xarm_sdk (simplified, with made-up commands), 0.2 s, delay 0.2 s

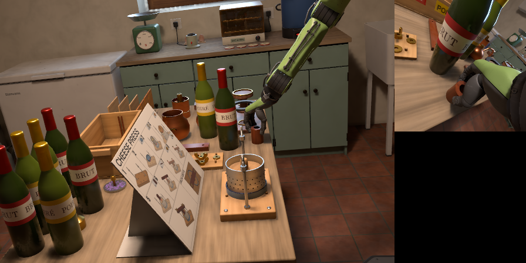R 178 -564 810, 0 0 -100, 14 -99 0, 36, tips 16 21 124, 21 71 125, 4 73 125, -13 66 122. Base. Camera 1163 506 1408, -52 -77 -37, -80 59 -12
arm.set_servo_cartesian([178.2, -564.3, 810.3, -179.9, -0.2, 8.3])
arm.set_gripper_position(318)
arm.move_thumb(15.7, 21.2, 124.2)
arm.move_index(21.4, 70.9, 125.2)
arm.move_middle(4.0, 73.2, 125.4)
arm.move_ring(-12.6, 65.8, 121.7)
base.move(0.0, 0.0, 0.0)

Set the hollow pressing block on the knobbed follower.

arm.set_servo_cartesian([178.3, -564.5, 816.1, -179.9, -0.2, 9.8])
arm.set_gripper_position(185)
arm.move_thumb(16.5, 35.5, 121.3)
arm.move_index(20.7, 61.5, 123.3)
arm.move_middle(4.1, 66.1, 123.7)
arm.move_ring(-12.6, 64.9, 121.7)
